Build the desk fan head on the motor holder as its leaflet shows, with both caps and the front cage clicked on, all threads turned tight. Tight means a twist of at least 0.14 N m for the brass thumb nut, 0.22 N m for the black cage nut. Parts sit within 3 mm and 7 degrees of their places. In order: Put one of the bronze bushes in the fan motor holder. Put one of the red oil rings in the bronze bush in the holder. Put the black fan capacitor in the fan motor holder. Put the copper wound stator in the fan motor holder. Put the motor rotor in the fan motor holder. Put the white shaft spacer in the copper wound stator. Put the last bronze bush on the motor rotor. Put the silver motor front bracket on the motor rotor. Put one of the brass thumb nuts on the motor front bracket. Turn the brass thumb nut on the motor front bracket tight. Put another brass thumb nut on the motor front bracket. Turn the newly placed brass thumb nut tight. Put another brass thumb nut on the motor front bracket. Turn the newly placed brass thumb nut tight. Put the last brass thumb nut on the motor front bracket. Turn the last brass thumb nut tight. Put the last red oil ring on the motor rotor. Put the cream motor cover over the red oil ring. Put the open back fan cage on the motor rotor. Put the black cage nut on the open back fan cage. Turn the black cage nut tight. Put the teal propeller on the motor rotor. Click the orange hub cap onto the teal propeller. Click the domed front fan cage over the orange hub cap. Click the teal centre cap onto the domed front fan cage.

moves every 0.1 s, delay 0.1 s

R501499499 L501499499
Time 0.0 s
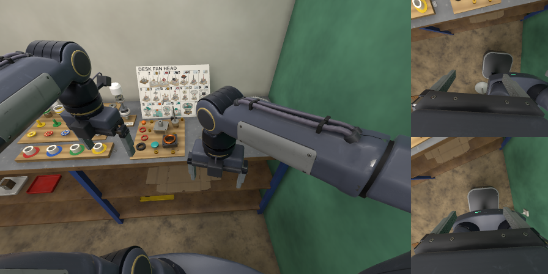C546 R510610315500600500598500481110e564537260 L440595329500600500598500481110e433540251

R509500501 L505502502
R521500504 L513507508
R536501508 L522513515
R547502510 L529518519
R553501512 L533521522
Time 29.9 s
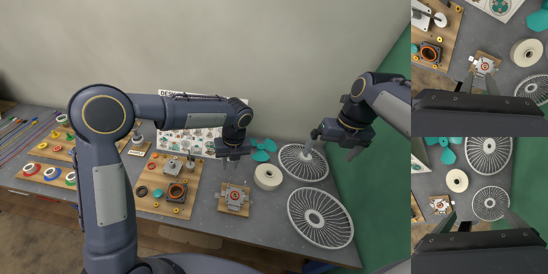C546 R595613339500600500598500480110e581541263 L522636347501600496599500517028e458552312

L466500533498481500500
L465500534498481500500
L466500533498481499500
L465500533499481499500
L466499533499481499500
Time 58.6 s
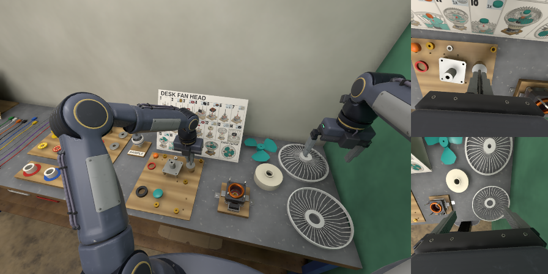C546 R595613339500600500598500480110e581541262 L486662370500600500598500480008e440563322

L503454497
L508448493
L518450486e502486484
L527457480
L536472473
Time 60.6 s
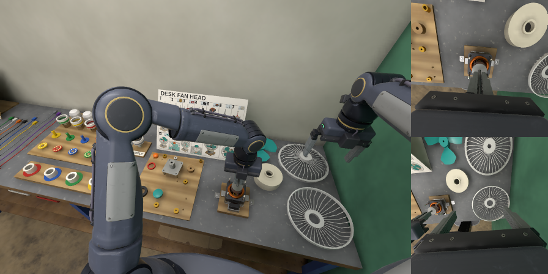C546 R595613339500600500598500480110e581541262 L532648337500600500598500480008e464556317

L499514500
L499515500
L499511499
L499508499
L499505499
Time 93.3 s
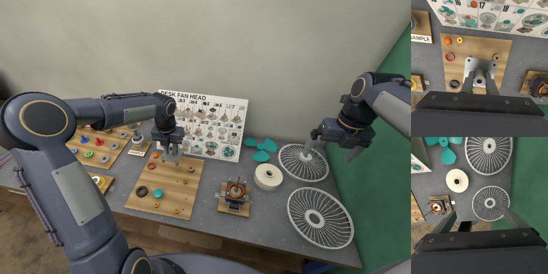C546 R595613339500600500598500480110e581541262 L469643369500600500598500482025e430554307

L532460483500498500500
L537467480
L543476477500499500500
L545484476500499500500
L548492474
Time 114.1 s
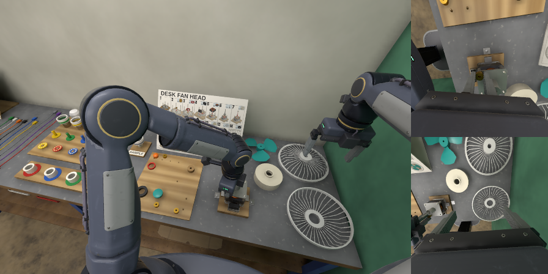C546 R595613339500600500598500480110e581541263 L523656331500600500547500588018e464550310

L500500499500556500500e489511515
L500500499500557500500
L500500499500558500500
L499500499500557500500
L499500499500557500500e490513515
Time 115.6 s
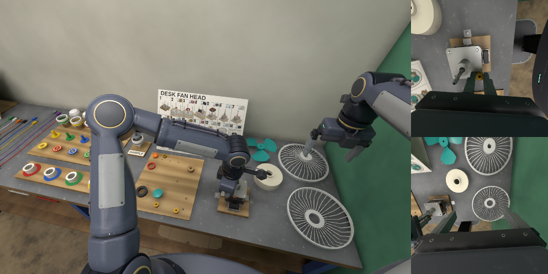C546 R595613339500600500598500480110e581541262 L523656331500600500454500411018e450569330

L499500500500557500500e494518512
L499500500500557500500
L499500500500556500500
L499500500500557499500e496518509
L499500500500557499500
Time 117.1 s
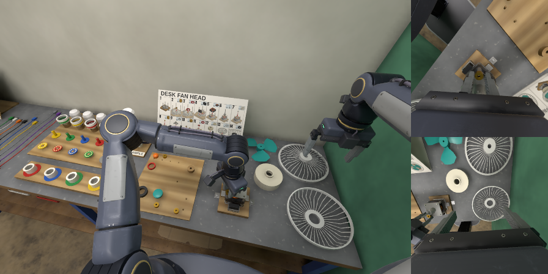C546 R595614339500600500598500480110e581541262 L523656331500600500454500589025e446588340

L499499499500456500500
L500499499500446500500e502486494
L500499499500443500500
L500500499500444500500
L499500499500444500500e503485492
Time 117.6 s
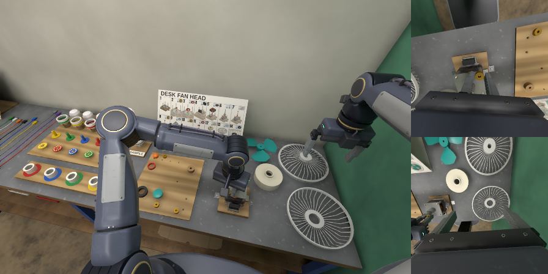C546 R595614339500600500598500480110e581541262 L523656331500600500406500534025e447582337

L499499499500443500500
L499499499500444500500e504486492
L500499499500442500500
L500499499500443500500
L499499499500443500500e506486490
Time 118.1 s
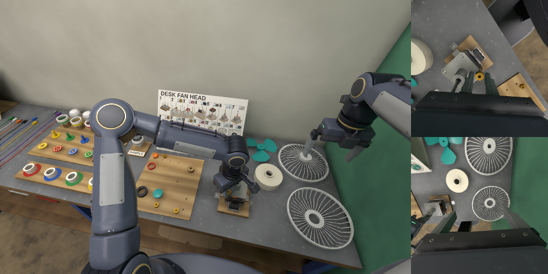C546 R595613339500600500598500480110e581541262 L523657331500600500423500436025e449573332

L499499499500443500500
L499499499500444500500
L500499499500443500500e508486489
L500500499500444500500
L499500500500444500500
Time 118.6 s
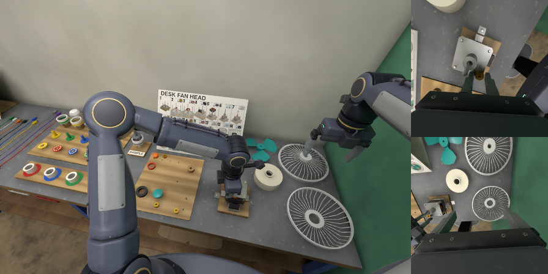C546 R595613339500600500598500480110e581541263 L523656331500600500517500401025e452564326

L499499500500443500500e507488489
L499499499500443500500
L500499499500443500500
L500499499500443500500
L499499499500443500500e508491489
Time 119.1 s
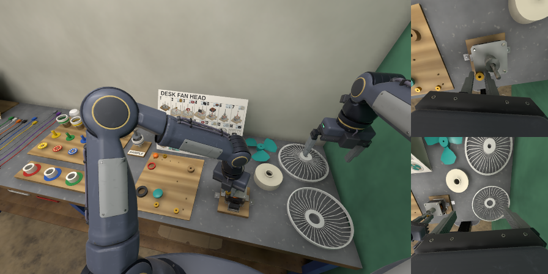C546 R595613339500600500598500480110e581541263 L523656331500600500594500465025e457557319

L499499499500444500500
L499499499500443500500
L500499499500444499500
L499500499500444500500e509492489
L499500499500448500500
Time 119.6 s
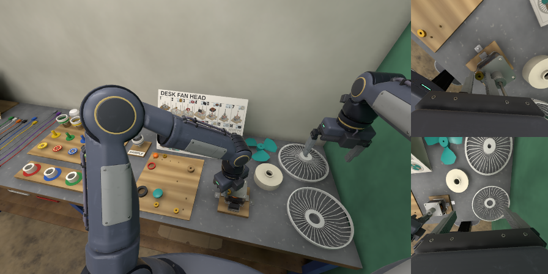C546 R595613339500600500598500480110e581541263 L523656331500600500577500564025e462552312

L499499499501467500500
L500499499501488500500
L499499499500498500500
L499500500500500500475
hold
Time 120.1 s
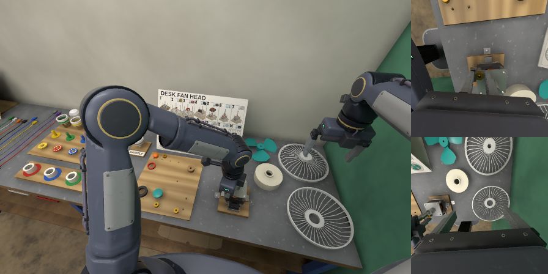C546 R595613339500600500598500480110e581541263 L523656331500600500537500593025e465550309

hold
hold
hold
hold
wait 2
L500499499500523500500
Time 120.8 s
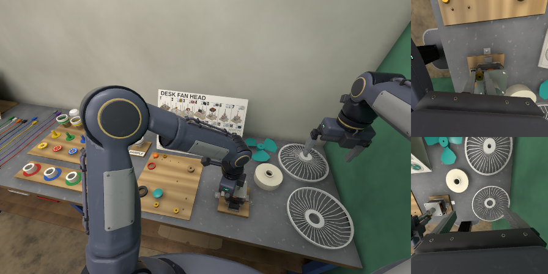C546 R595613339500600500598500480110e581541263 L523656331500600500537500593018e465550309

L500499499500547500500e490508513
L500499499500556500500
L500499499500557500500
L500499499500557500500
L500499499499556500500e489512515
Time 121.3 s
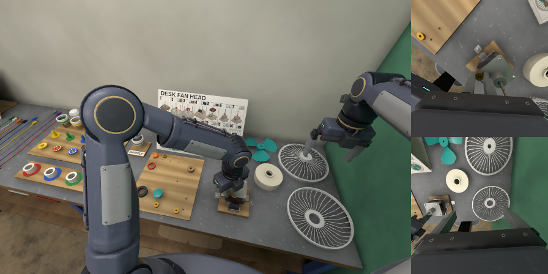C546 R595613339500600500598500480110e581541262 L523656331500600501590500543018e461553314

L499499499499557500500
L499499499500557500500
L499499499500557500500
L499499499500557500500e490514515
L499499499500556500500
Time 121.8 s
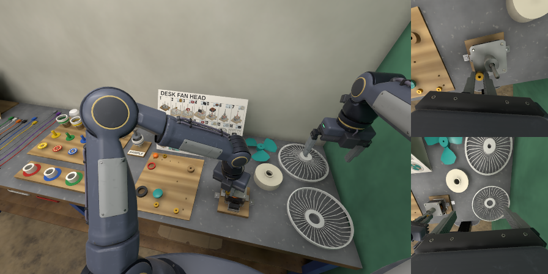C546 R595613339500600500598500480110e581541262 L523656331500600500582500443018e456559321

L499499499500557500500
L499499499500556500500
L499499499500557500500e492517513
L499499499500558500500
L499499500500557500500
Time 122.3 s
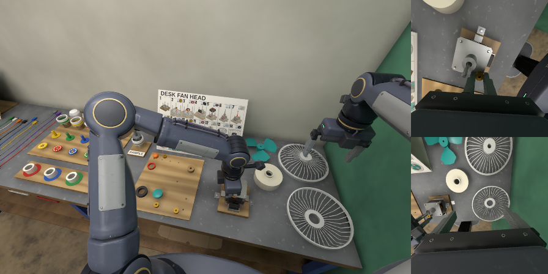C546 R595613339500600500598500480110e581541262 L523656331500600500494500400018e451566327

L499499500500557500500e494517512
L499499500500556500500
L499499500500557500500
L499499500500557500500e496518510
L499499500501557500500
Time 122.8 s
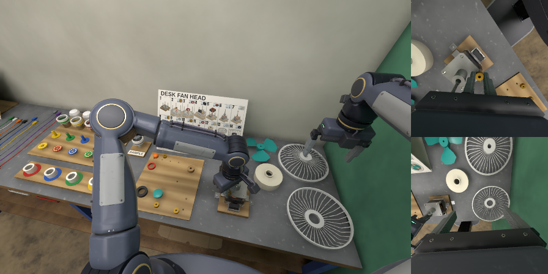C546 R595613339500600500598500480110e581541263 L523657331500600500411500455018e448575333

L499499500501556500500
L499499500500558500500e497518509
L499499500500557500500
L500499500500557500500
L500499500500552500510e498516507
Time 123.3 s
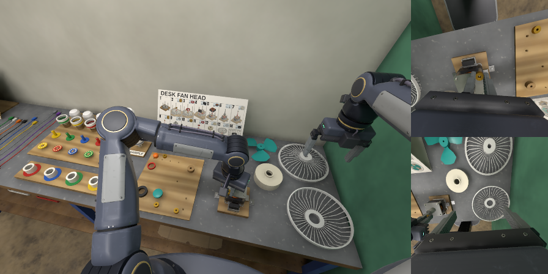C546 R595613339500600500598500480110e581541262 L523656331500600500417500556018e447584338

L500499500500534499507
hold
L499500499500502500500
L499500498500496500500
L500500498500477500500
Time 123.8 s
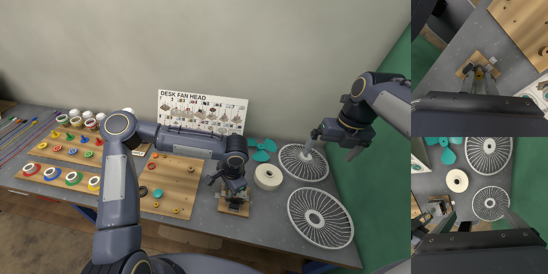C546 R595613339500600500598500480110e581541262 L523656331500600500454500589025e446588340

L500499499500456500500e502488495
L500499499500445500500
L499499499500444500500e502485493
L499499499500443500500
L499500499500444500500e503485493
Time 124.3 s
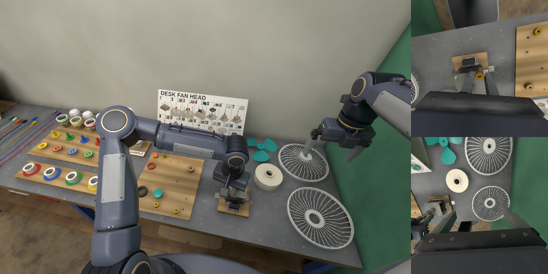C546 R595613339500600500598500480110e581541262 L523656331500600500406500534025e447582337

L500499499500444500500
L500499499500443500500e505485492
L500499499500442500500
L499500499500444500500
L499499499500443500500e505486490
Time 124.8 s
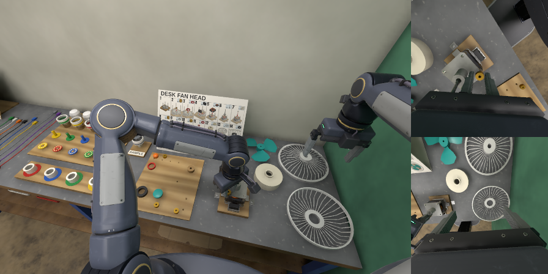C546 R595614339500600500598500480110e581541263 L524657331500600500423500436025e449573332

L499499499500443500500
L499499499500443500500
L499499499500444500500e507486490
L500499499500444500500
L500500500500444500500
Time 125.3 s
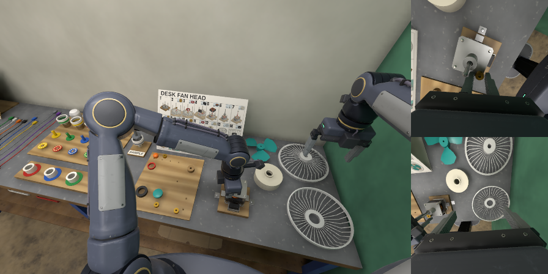C546 R595613339500600500598500480110e581541263 L523656331500600500517500402025e452565326

L500499500500444500500
L499499499500444500500e507490489
L499499499500444500500
L499499499500443500500
L500499499500443500500
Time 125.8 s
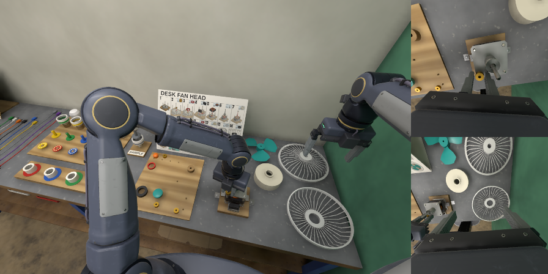C546 R595613339500600500598500480110e581541262 L523656331500600500594500465025e457558320

L499500499500443500500e508490489
L499499499500443500500
L499499499500444499500
L500499499501444500500e509492489
L499499499501447500500
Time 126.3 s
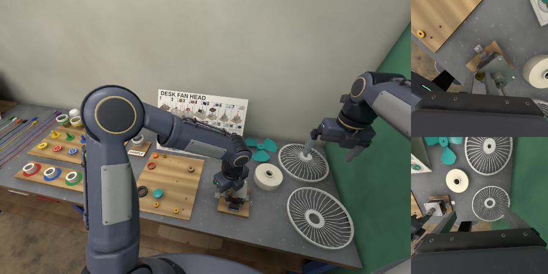C546 R595613339500600500598500480110e581541263 L523656331500600500578500563025e462552313

L499500500500467500500
L499500499500488500500
hold
L499499499500500500475
hold
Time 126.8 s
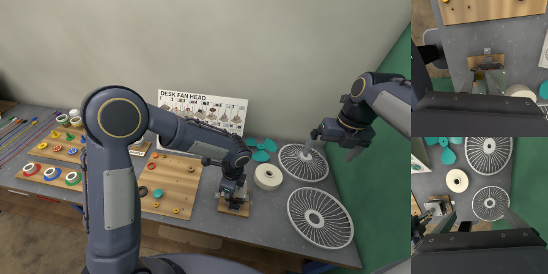C546 R595613339500600500598500480110e581541263 L523656331500600500537500593025e465550310

hold
hold
hold
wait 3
L500500499500523500500
L500500499500547500500
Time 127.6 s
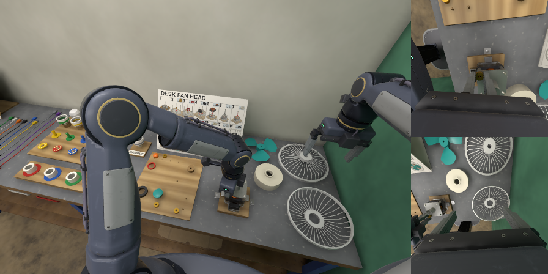C546 R595613339500600500598500480110e581541263 L523656331500600500537500593018e464550310

L500500499500556499500
L500500499500557499500e488511515
L500500499500556500500
L499500499500556500500
L499500499500558500500
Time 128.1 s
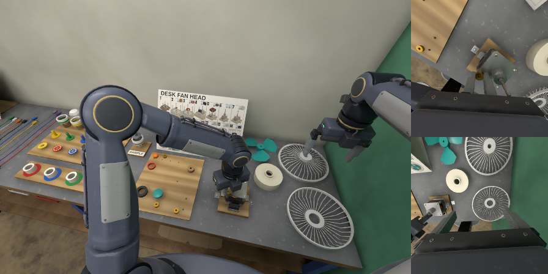C546 R595613339500600500598500480110e581541263 L523656331500600500597500525018e460555316

L499500499500558500500e490513515
L499500499500556500500
L499500499500555500500
L499500499500557500500e492515514
L499500499500557500500
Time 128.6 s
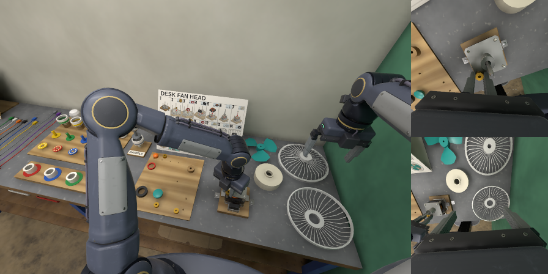C546 R595613339500600500598500480110e581541262 L523657331500600500570500428018e455561322

L499500499500557500500
L499500499500557500500e493517513
L499500499500557500500
L499500500500556500500
L499500500500557500500e495517511
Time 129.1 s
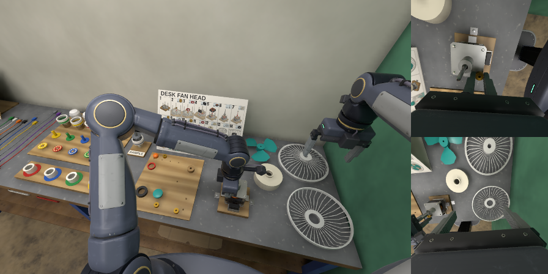C546 R595614339500600500598500480110e581541262 L523657331500600500473500404018e451569329

L499500500500556500500
L499500500500557500500e495519511
L499500500501557500500
L499500500501557500500
L499500500500557500500e497518510
